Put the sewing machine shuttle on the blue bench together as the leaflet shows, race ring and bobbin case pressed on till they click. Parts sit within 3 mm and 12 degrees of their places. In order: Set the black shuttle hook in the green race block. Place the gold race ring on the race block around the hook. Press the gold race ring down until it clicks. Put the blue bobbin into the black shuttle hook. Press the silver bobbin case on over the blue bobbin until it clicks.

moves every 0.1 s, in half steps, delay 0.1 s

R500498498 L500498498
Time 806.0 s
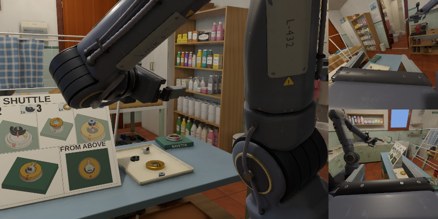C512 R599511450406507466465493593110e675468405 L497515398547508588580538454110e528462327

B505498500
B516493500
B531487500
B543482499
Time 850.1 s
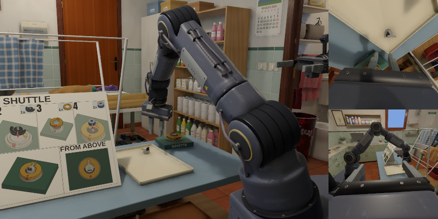C512 R604511481406507466465493594110e680468436 L491582511498597524409489541029e507486430

L475516463486532487500
L479518469490528490500
L483518475492524494500
L489518484496518496500
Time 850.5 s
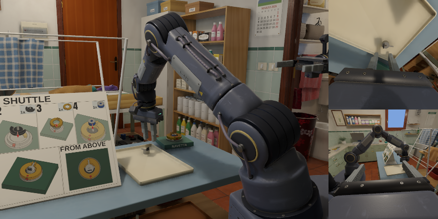C512 R604511481406507466465493594110e680468436 L486585504509598515419498559029e500491428

L494516490498512498500
L498510494
hold
hold
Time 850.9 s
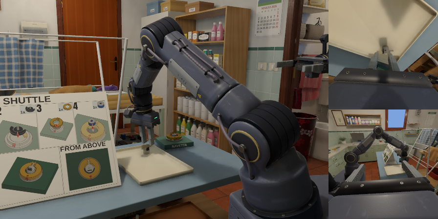C512 R604511481406507466465493594110e680468436 L485588503511598514423500563029e498493429

hold
L500508498500502500491
L500520496500504500500
L500524496
L500522498
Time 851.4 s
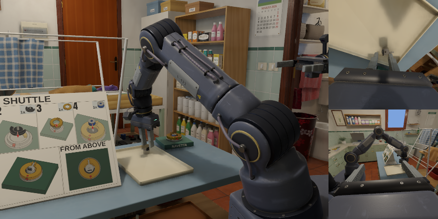C512 R604511481406507466465493594110e680468436 L485591503511598513424500565029e497494429

L500514498
L500508498
L502504498
hold
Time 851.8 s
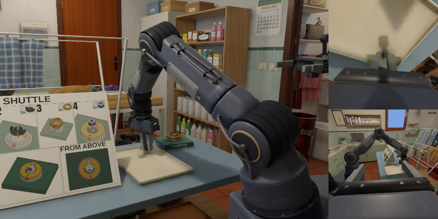C512 R604511481406507466465493594110e680468436 L485594503511598514424500565020e497495430

hold
hold
L500498498500500500480
hold
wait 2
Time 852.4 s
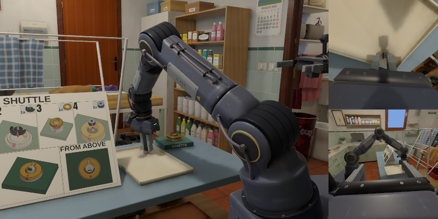C512 R604511481406507466465493594110e680468436 L485594503511598513424500565004e497496430

hold
hold
L502490500
L504476500
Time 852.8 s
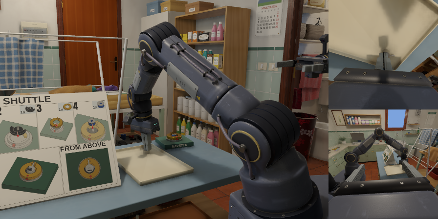C512 R604511481406507466465493594110e680468436 L485593503511598513424500565002e497495430

L510460508500504500500
L517448517500508500500
L531442533500514500500
L546444550500522500500
